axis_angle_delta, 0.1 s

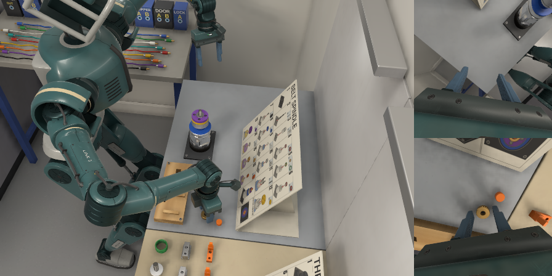R 447 -287 20, -1 -1 -100, 51 -86 0, 42. L 386 258 181, 13 -22 -97, -87 -50 0, 66. Base. Camera 517 -911 1103, -8 65 -76, 99 13 1

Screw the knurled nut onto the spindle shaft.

right position: 0.0 0.0 -0.5; rotation: -0.52 -0.86 -0.03 0.1
left position: 0.0 0.0 0.0
base: 0.0 0.0 0.0
